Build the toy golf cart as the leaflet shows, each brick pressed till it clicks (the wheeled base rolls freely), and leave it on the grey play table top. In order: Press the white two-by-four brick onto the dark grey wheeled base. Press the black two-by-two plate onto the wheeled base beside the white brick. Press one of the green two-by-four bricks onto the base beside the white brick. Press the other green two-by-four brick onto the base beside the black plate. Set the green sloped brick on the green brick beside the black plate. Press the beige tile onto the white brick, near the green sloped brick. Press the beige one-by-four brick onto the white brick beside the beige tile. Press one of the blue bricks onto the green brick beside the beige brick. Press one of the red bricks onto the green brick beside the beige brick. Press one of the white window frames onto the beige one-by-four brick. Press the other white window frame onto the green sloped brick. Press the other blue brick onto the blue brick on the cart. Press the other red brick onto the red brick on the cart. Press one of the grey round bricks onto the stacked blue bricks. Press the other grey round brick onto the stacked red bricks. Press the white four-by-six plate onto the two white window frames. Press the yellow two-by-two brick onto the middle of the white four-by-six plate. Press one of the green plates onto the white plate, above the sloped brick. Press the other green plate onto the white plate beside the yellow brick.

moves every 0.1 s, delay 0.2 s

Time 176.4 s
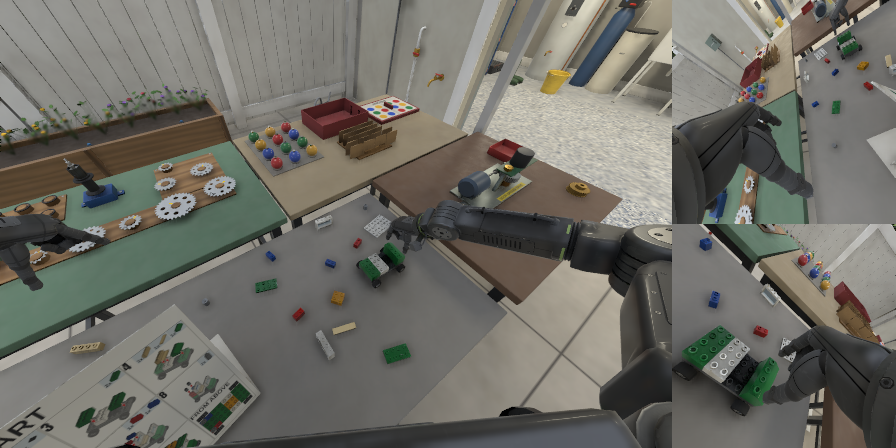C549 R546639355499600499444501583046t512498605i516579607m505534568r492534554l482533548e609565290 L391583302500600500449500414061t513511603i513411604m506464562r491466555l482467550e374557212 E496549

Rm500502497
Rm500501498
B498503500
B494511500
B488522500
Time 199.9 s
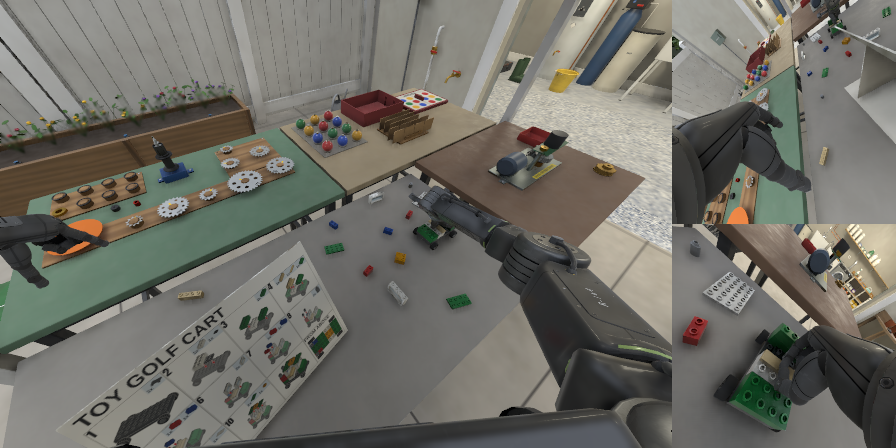C549 R587652384500600501585499553000t514535589i517542590m506538553r491536547l482535543e586583302 L391583303500600500449500414054t513506604i513415605m506464562r491466555l482467550e375558213 E496549

R502492497499498500500t502506497i501494497m500501498 L502498505500502500500
R501479496500494500500t501500500i500499500r500501498l500501499 L504495519500507500500
R501466495500489500500t501500499m500499501r500499501l500499501 L505498533500513500500
R502458491500484500500i501500499m500498504r500499503l501499503e536478487 L506510540500519500500
R503455486500480500500m500498505r500498504l501498503e541475482 L506528537501521500500
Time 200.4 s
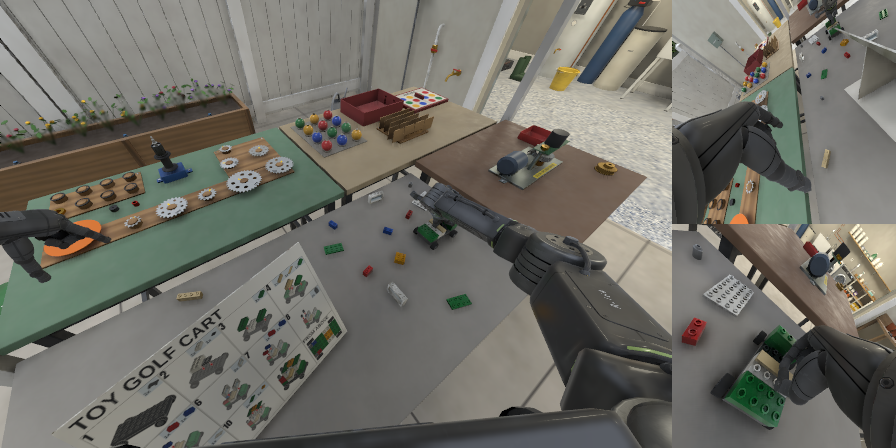C549 R587645382500600500580500560000t514533590i516542591m506538551r492536546l481535542e591580299 L392582310500600499441500419054t513506604i513415605m506464562r491466555l482467550e373554219 E496549

R505453480500478500500r500499503l501499503 L505546526501522501500
R505452476499477500500m500500502r500499502 L504558517501521501500
R505451474499476501500m500500502 L502564512501521501500
R505452474499476501500i500498500l500500501 L502566511501521500500
R505452475500476501500 L502566512501521500500
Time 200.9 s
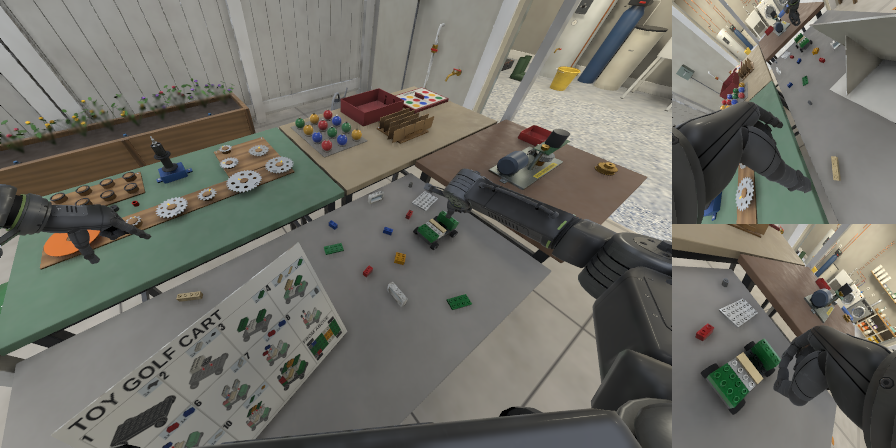C549 R588624373500600500557499582000t514533589i517543591m506537557r492535550l482534545e609569288 L393604321500600499418500443054t513506604i513415605m506464562r491466555l482467550e372549235 E496549

R506453476499476500500 L502566512501521500500e509507548
R505452476499476501500 L502565512501521501500e513512551
R505451475499476501500 L502563511501520501500e516522548
R505452474500476501500 L502559510501519501500e519528545
R505453473500476501500 L502552508501516500500
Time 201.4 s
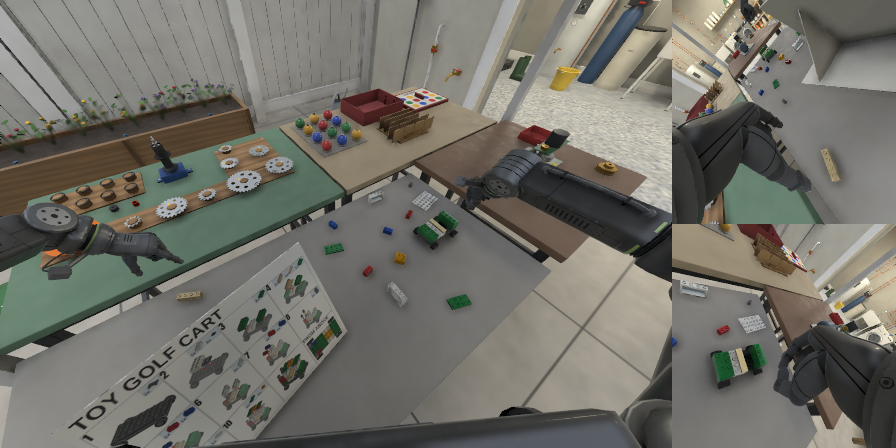C550 R590604363500600500524500597000t514533589i517542591m506537557r492535550l482534546e621559274 L393632326500600500404500471054t513506604i513415605m506464562r491466555l482467550e376552255 E496549

R506457472500476501500 L502542507501513500500
R506462470500476501500t501502500 L502530505501509500500
R507467467500476500500 L501516502
R507472464500476500500 L501505500500502501500
R507477461499476500500 L500500499500501501500
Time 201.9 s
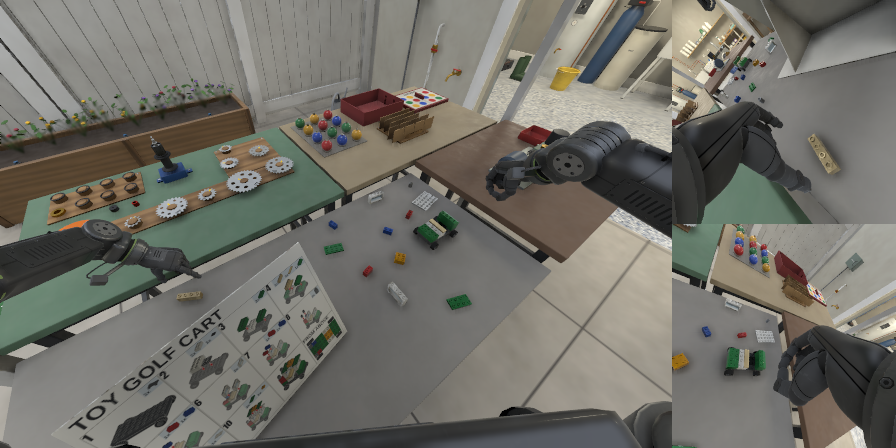C550 R593589352500600501493499600000t514533590i517542591m506537557r492535550l482534546e627552260 L394647329501600500401501486054t513506604i513415605m506464562r491466555l482467550e383564267 E496549

R508483458499476501500
R509489456499476501500
R509494454500476501500
R509498452500476501500e501491458
R509501453500478501500e499495461
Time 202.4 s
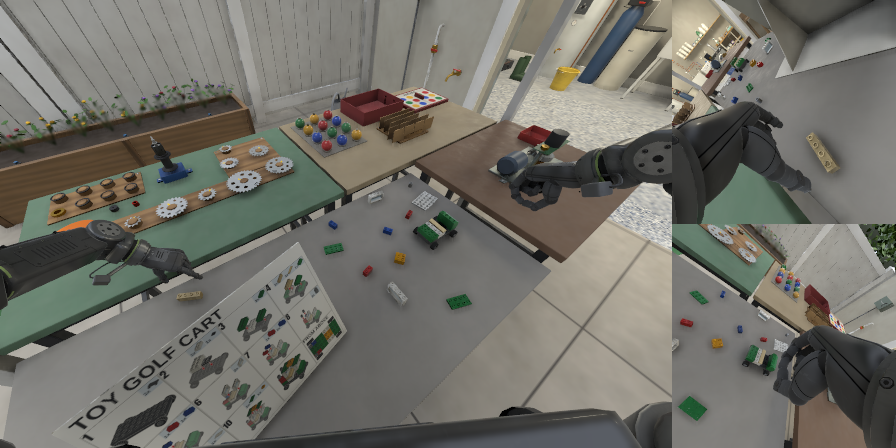C550 R596582332500600501455500589000t514533590i517542591m506537557r492535550l482534546e630546243 L394647329500600500401500487054t513506604i513415605m506464562r491466555l482467550e383564268 E496549

R508502460499482501500
R506503470499487501500
R503502483499492501500
hold
R500500498500499500500
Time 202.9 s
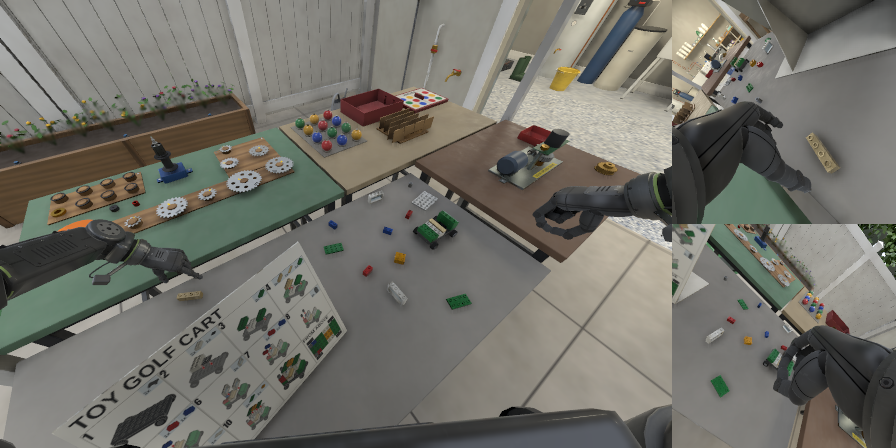C549 R599583319500600500437500577000t514533590i517542591m506537557r492535550l482534546e630544230 L394647329500600500401500487054t513506604i513415605m506464562r491466555l482467550e383564268 E496549

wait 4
L499500499
hold
hold
hold
L500508492
L500517486
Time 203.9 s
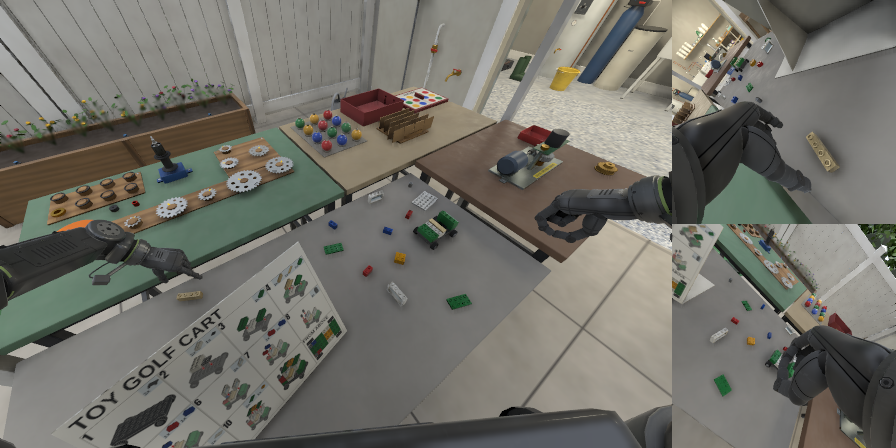C549 R599583319500600500436500577000t514533590i517542591m506537557r492535550l482534546e630544229 L394647329500600500401500487054t513506604i513415605m506464562r491466555l482467550e383564268 E496549

L500522483500499500500e498513490
R500499498 L500522485
L500520490
L500519494
L501516497501500500500
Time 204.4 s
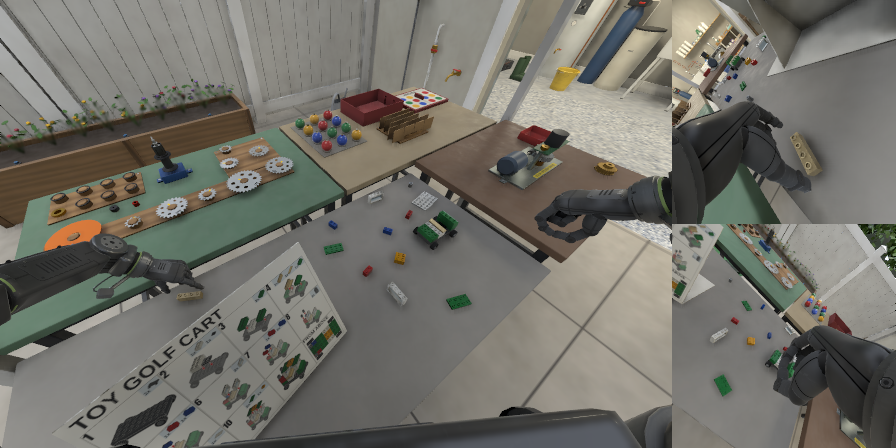C549 R599583319500600500436500577000t514533590i517542591m506537557r492535550l482534546e630544229 L394656324500600500401500486054t513506604i513415605m506464562r491466555l482467550e383569265 E496549

L500514498
hold
L500504499
hold
Lt500496500i500503500
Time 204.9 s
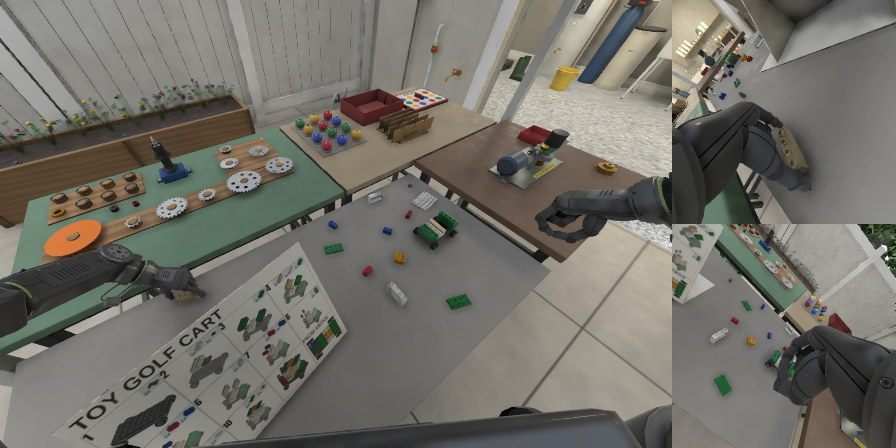C549 R599583318500600500436500577000t514533590i517542591m506537557r492535550l482534546e630544229 L394661323500600500401500486054t513506604i513415605m506464562r491466555l482467550e384572266 E496549

Lt500494500i500505500
Li500505500
Lt499495500i499505500
Lt499494500i499505500
Lt500494500i500505500
Lt500499500i501500500
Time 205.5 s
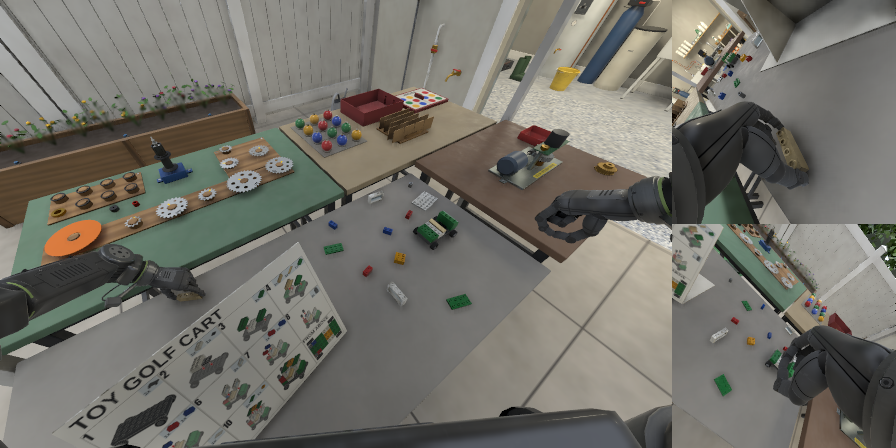C549 R599583318500600500436500577000t514533590i517542591m506537557r492535550l482534546e630544229 L394661323500600501401500486043t513499604i512422605m506464562r491466555l482467550e384572266 E496549

Lt501488500i501512500m500500499r500500499l501500499
Lt501475498i501526498m500500497r500500498l501500498
Lt502465494i502535494
Lm500500497r500500498l501500498
Lt502464493i504534494m500500497r500500498l501500498
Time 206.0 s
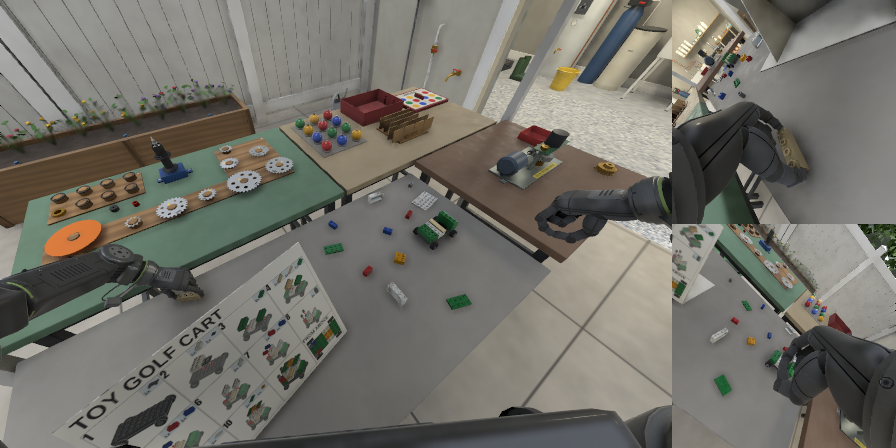C549 R599583318500600500436500577000t514533590i517542591m506537557r492535550l482534546e630544229 L394661323500600501401500486039t513496604i512425605m506463560r491466554l482467549e384572266 E496549

Lt502465493r500500498
Lm500500497r500500498l500500498
hold
Li504535493m500500498r500500498l500500498
L500497499
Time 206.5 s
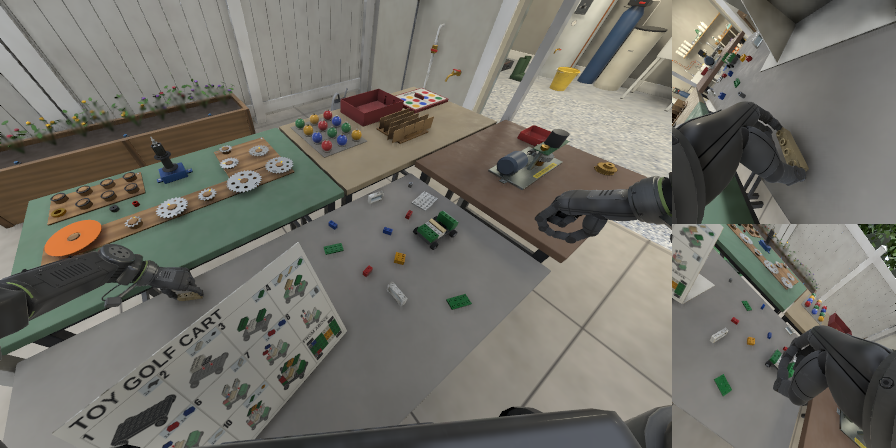C549 R599583318500600500436500577000t514533590i517542591m506537557r492535550l482534546e630544229 L394661323500600501401500486038t512495605i512425605m506463555r492466551l482467546e384572266 E496549

L500489500m500499498r500499498l500499498
L501479500
L501473500
L500474499r500499499l500499499
L500482499
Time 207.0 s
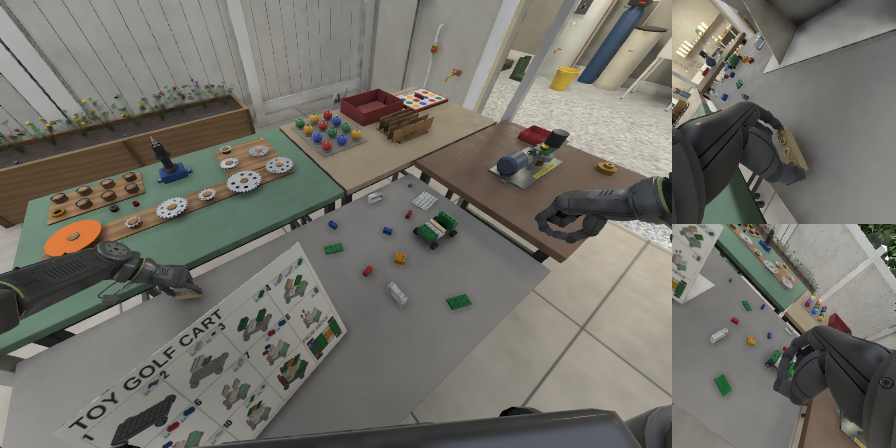C549 R599583318500600500436500577000t514533590i517542591m506537557r492535550l482534546e630544229 L394656323500600501401500486039t512495605i513425605m506462553r492465548l482466543e382569264 E496549

L500491499
hold
hold
hold
B501498499
B504493497
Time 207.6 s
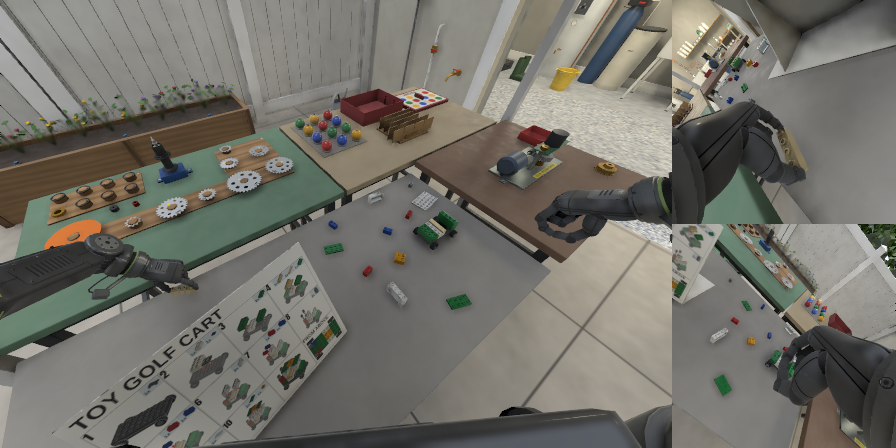C549 R599583318500600500436500577000t514533590i517542591m506537557r492535550l482534546e630544229 L394651323500600501401500486039t512495605i513425605m506462553r492464548l482465543e381566263 E496549

B509485494
B515477491
B520469488
Lt504466493r500499499 B524462485
B527455483
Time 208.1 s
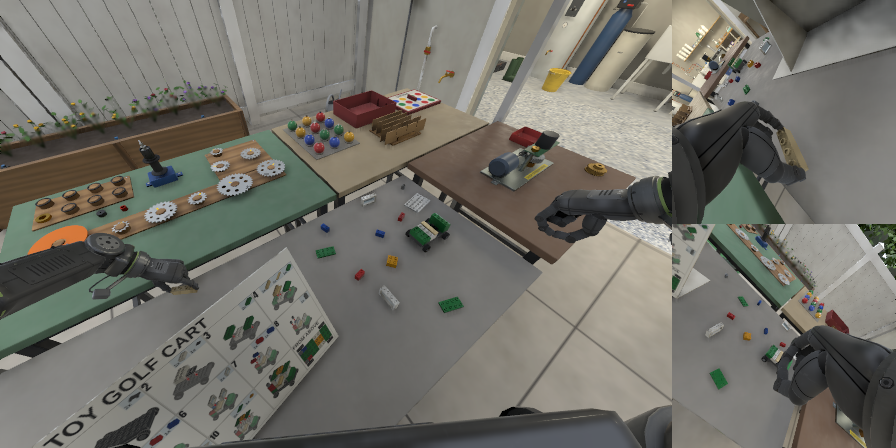C549 R599583319500600500436500577000t514533590i517542591m506537557r492535550l482534546e629544229 L395651324500600501401500486039t512495605i513425605m506462553r492464548l482465543e380566261 E496549

B530450481
B532446479
B535443477
B536440476
B537438476
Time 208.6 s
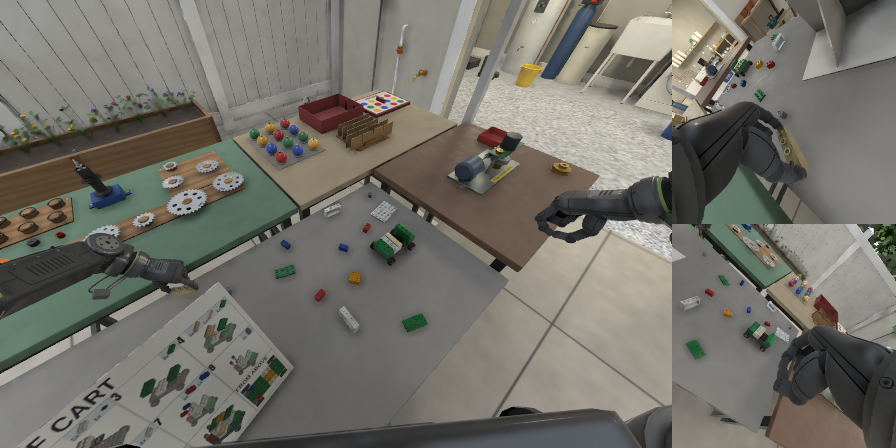C549 R599583319500600500436500577000t514533590i517542591m506537557r492535550l482534546e627544229 L394651324500600501401500486039t514495605i513425605m506462553r492464547l482465543e378566260 E496549

B537438476
B537440476
B535442476
B533445478
B531449480
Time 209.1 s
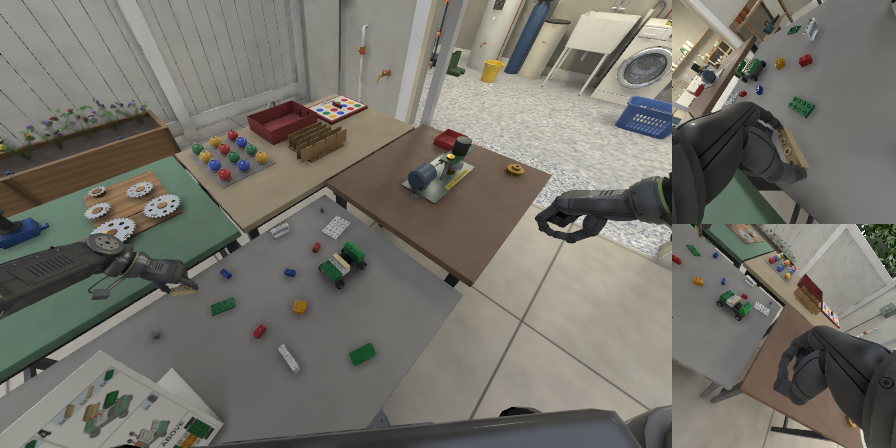C550 R599583318500600500436500577000t514533590i517542591m506537557r492535550l482534546e626544228 L394651323500600500401500486039t514495605i513425605m506462553r492464547l482465543e377566259 E496549

B528454482
B524460484
B520467487
B516475490
B511483493
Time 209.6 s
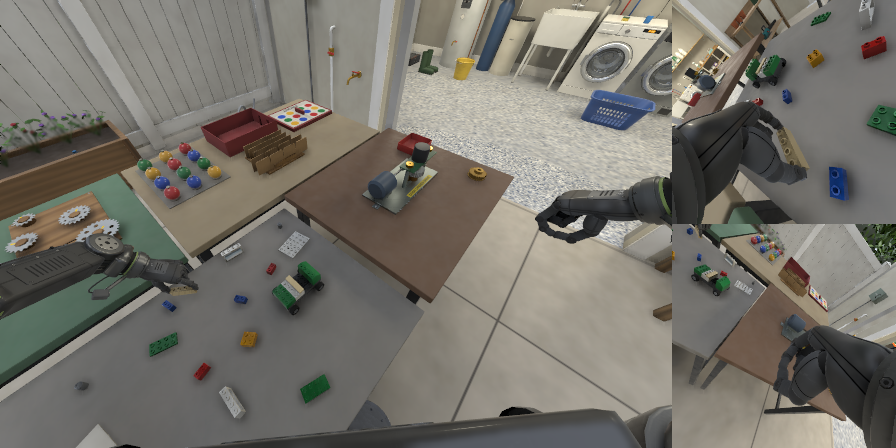C550 R599583318499600500436500577000t514533590i517542591m506537557r492535550l482534546e627544228 L394651323500600500401500486039t514495605i513425605m506462553r492464547l482465543e378566260 E496549

B506491496
hold
hold
hold
hold
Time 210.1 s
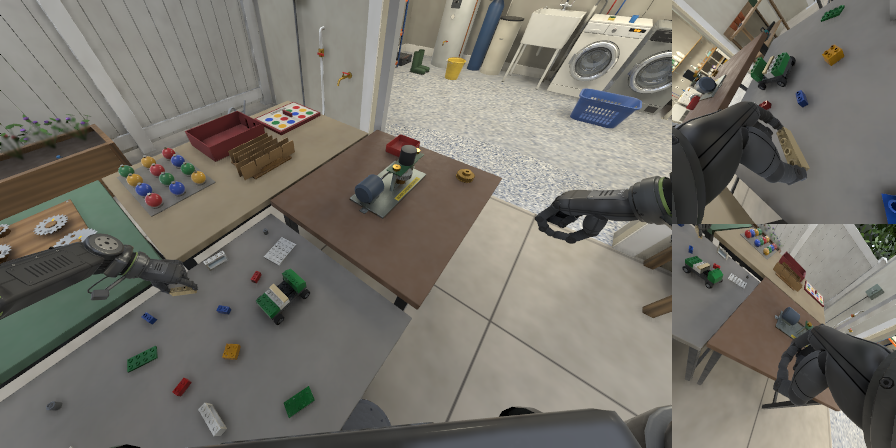C549 R599583318500600500436500577000t514533590i517542591m506537557r492535550l482534546e630544229 L394651323500600501401500486039t514495605i513425605m506462553r492464547l482465543e381566262 E496549

hold
hold
hold
hold
L516494497500506500500
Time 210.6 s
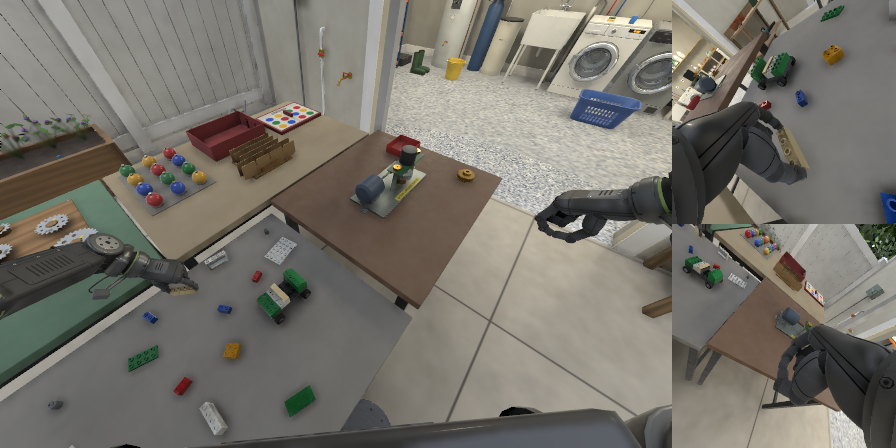C549 R599583318500600500436500577000t514533590i517542591m506537557r492535550l482534546e630544229 L394651323500600500401500486039t514495605i513425605m506462553r492464547l482465543e381566263 E496549

L533488495500513500500
L549484494500519500500
L555482493500522500500
L558484493500523499500e506492514
L558486492500524499500e509493519
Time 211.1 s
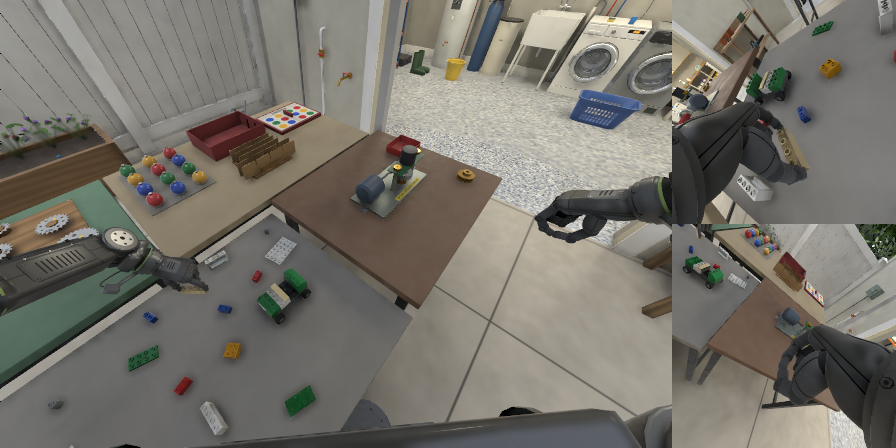C549 R599583319500600500436500577000t514533590i517542591m506537557r492535550l482534546e630544229 L408647322500600500400500504039t514495605i513425605m506462553r492464547l482465543e381564263 E496549

L558489492500523499500
L559492492500523500500
L559496492500523500500
L559499492500523499500e524504532
L557502492500522499500
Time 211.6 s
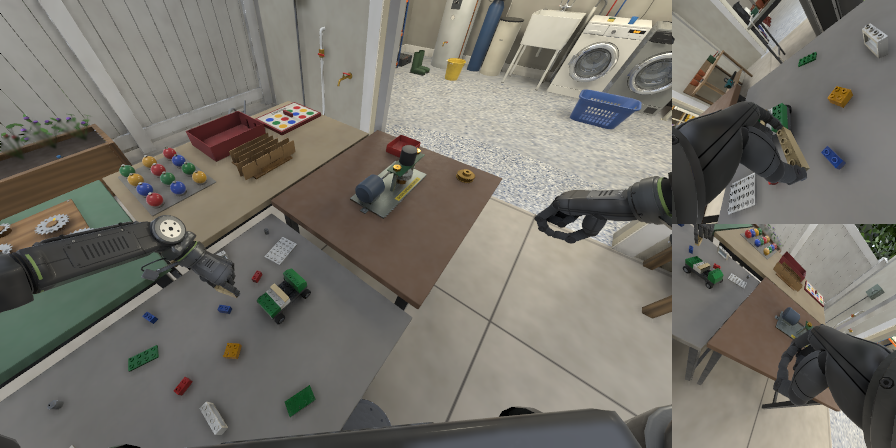C549 R599583318500600500436500577000t514533590i517542591m506537557r492535550l482534546e630544229 L436643319500600501409500542039t514495605i513425605m506462553r492464547l482465543e386563273 E496549

L552503493500520499500
L543504494500517500500t501466493
L533503495500513500500
L520502496500508500500
hold
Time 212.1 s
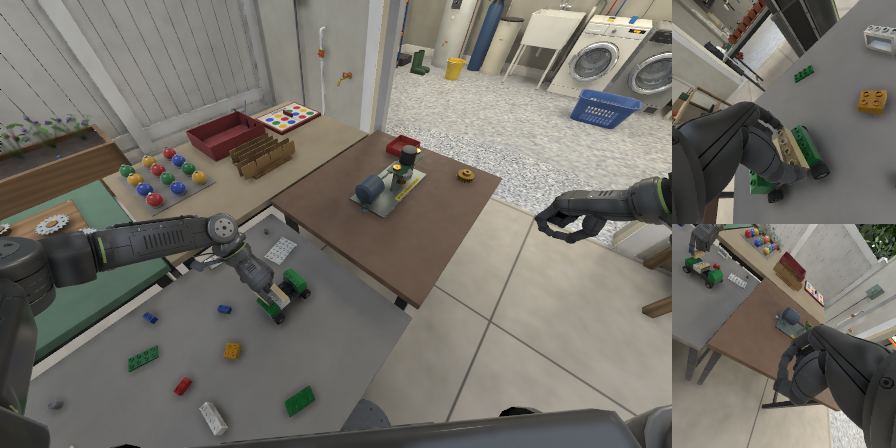C550 R599583318500600500436500577000t514533590i517542591m506537557r492535550l482534546e629544229 L456644316500600500424500565039t513495605i513425605m506462553r492464547l482465543e396565284 E496549

L501500499500501499500
hold
hold
L501503503501500499500
L504507505501500498500
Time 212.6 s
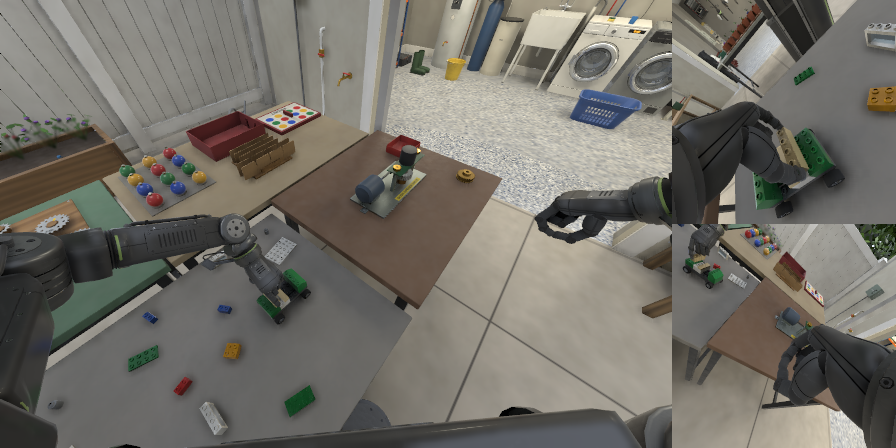C549 R599583318500600500436500577000t514533590i517542591m506537557r492535550l482534546e629544229 L457645316501600500425501566039t512495605i513425605m506462553r492464547l482465543e398566286 E496549

L504508505
L502506503
L500503502
L500501501501500500500
L500501500
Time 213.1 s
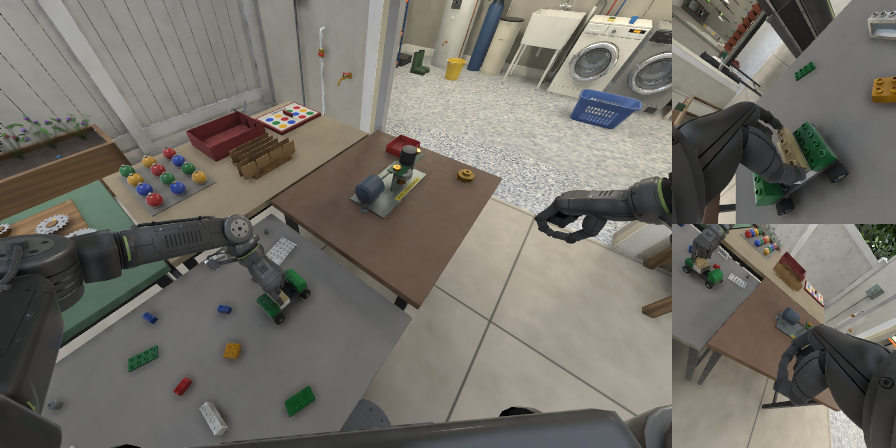C550 R599583318500600500436500577000t514533590i517542591m506537557r492535550l482534546e629544229 L458647318502600501425501566039t512495605i513425605m506462553r492464547l482465543e400568287 E496549

L499501499
L500501498
L500501498
hold
L500501498t504465493
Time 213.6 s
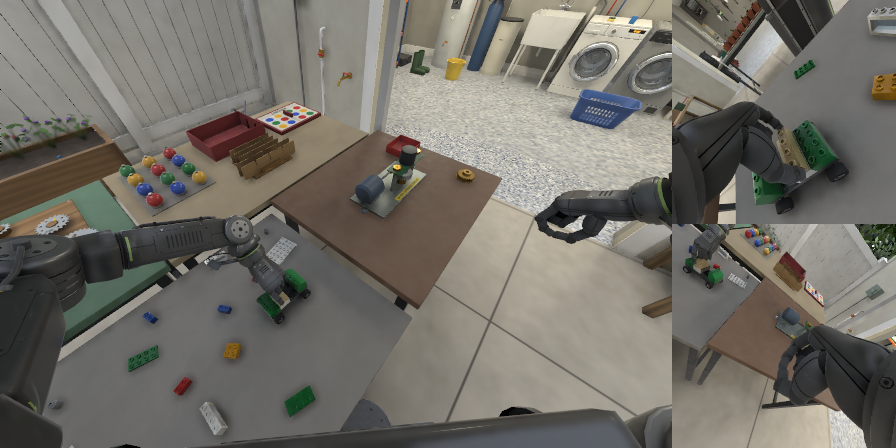C549 R599583318500600500436500577000t514533590i517542591m506537557r492535550l482534546e629544229 L458648319502600502425501566039t512495605i513425605m506462553r492464547l482465543e400569287 E496549

L500503499e502499502
L499504499
L499506499
L499507499
hold
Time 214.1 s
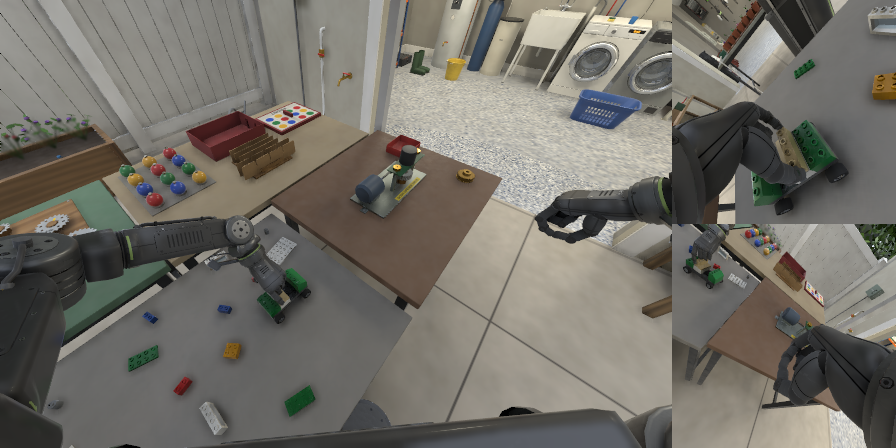C549 R599583318500600500436500577000t514533590i517542591m506537557r492535550l482534546e629544229 L459648319502600502425501566039t513495605i513426605m506462553r492464547l482465543e400568287 E496549

hold
hold
L499505499
L499507499
L499508499
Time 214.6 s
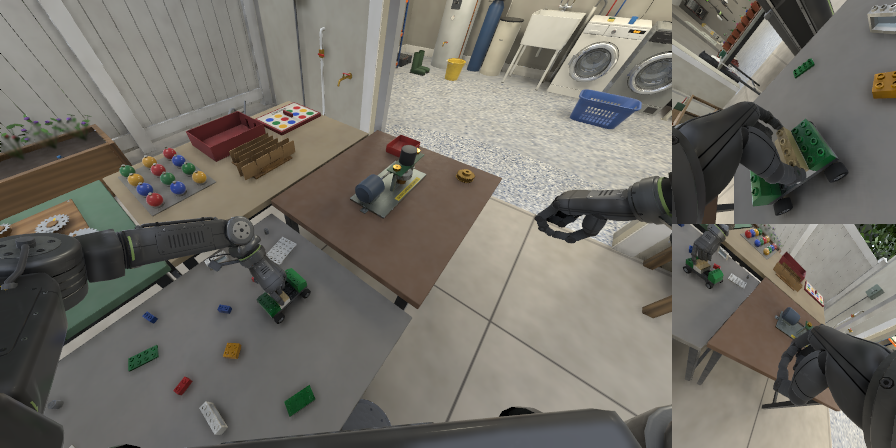C549 R599583319500600500436500577000t514533590i517542591m506537557r492535550l482534546e629544230 L459649319502600502425501566039t513496605i513426605m506462553r492464547l482465543e400568288 E496549

L499508499
L498508499
hold
L498504498
L498500498t502473497i502526497
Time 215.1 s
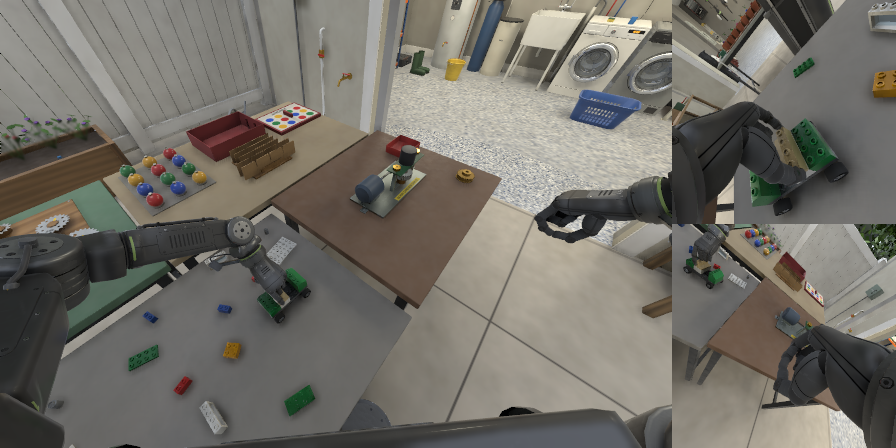C549 R599583319500600500436500577000t514533590i517542591m506537557r492535550l482534546e629544230 L459649319502600502425501566039t512496604i513426605m506462553r492464547l482465543e400569288 E496549

L498499498t500491500i500509500
Lt500501500i500499500
Lt500501500i500499500
Lt500501500i500499500
Lt500502500i500498500
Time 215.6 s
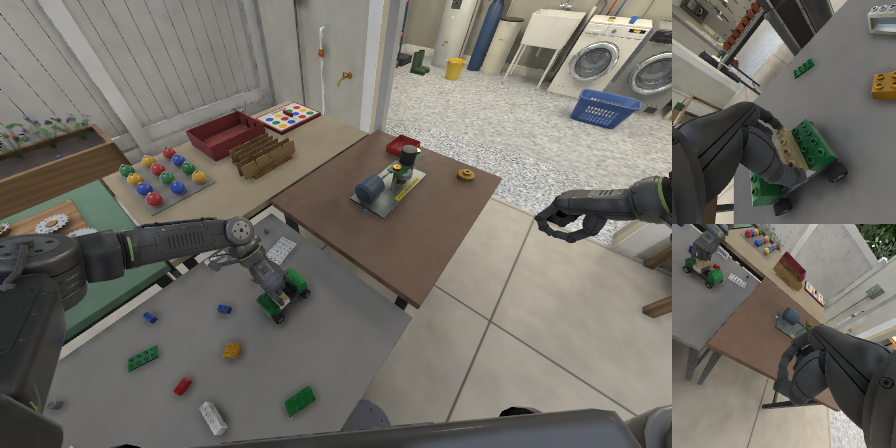C549 R599583318500600500436500577000t514533590i517542591m506537557r492535550l482534546e629544229 L459649318502600501425501566043t512498604i513424605m506462553r492464547l482465543e400568287 E496549

Lt500505500i500495500m500500501r500501501l500500501
Lt500508500i500491500m500501505l501502502
Li500494500m500500505r500502505l500501504
Lt501503500m500500505r500501503l500501503
L499498499m500500505r500502503
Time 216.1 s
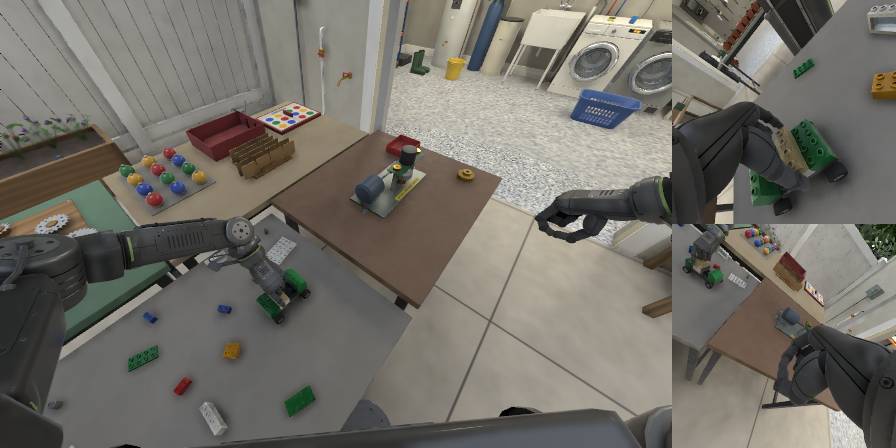C549 R599583318500600500436500577000t514533590i517542591m506537557r492535550l482534546e629544229 L458649318502600501425501566056t512507604i513415605m506463558r492465550l482467546e400569287 E496549

L499491500t500499500r500502503l500500503
L499483500t500497500i500503500r500500504l501500504
L500477499t500495500i500505500
L500477498t500495500i500505500
L499484499t500495500i500505500e498490501
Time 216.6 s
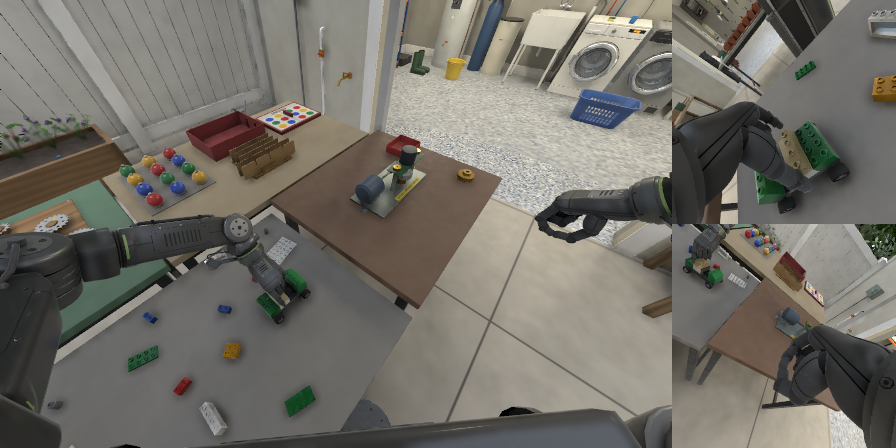C550 R599583318500600500436500577000t514533590i517542591m506537557r492535550l482534546e629544229 L459644319502600502425501566050t513504605i513419605m506463562r492466555l482467550e399566287 E496549

Lt500495500i500505500
Lt500495500i500505500
Lt500496500i500505500
Lt500496500i500505500
Lt500496500i500505500
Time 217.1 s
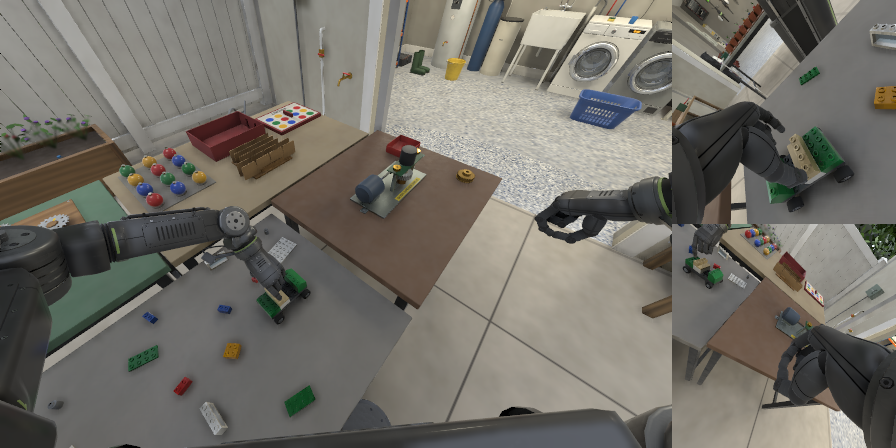C550 R599583318500600500436500577000t514533590i517542591m506537557r492535550l482534546e629544229 L458640319502600501425501566038t513496605i513428605m506463562r492466555l483467550e398564287 E496549

Li500505500
Lt500497500i500505500
Lt500497500i500505500
Lt500499500i500501500m500500502
Lt500505501i501492501m499500513
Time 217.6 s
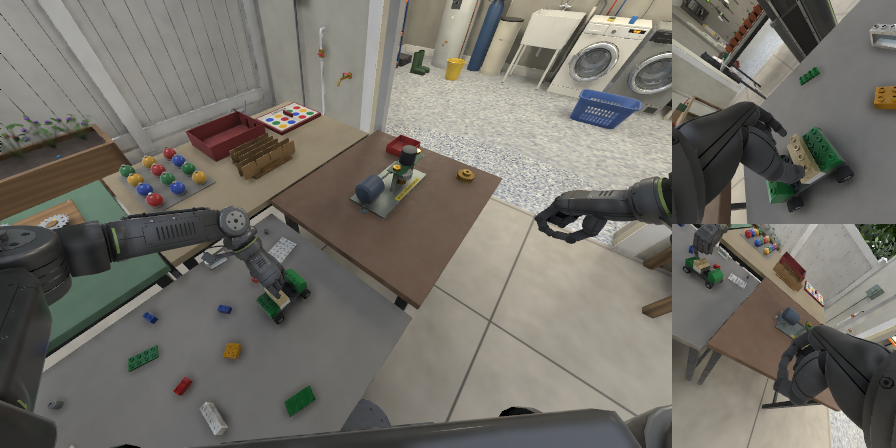C549 R599583318500600500436500577000t514533590i517542591m506537557r492535550l482534546e629544229 L458640319502600501425501566030t513491605i513435605m506463562r492466555l483467550e398564287 E496549

Lt500512500i504485501m498485532
Lt500513500i505480499m499458539
Lt500514498i505487499m501451527
Li503493499m502469511
Li502496499m501484500
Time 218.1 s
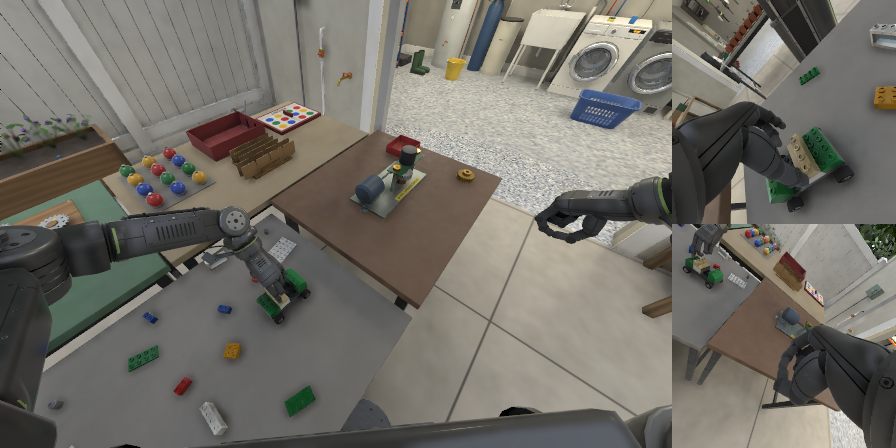C549 R599583318500600500436500577000t514533590i517542591m506537557r492535550l482534546e629544229 L458641319502600501425501566072t513505605i518415605m504428605r492466555l483467550e398564287 E496549

Lm500492499
hold
hold
L494493494500492500500t500496501i500501500m500501500
L489486489500485500500t500489501i500507501m500508500
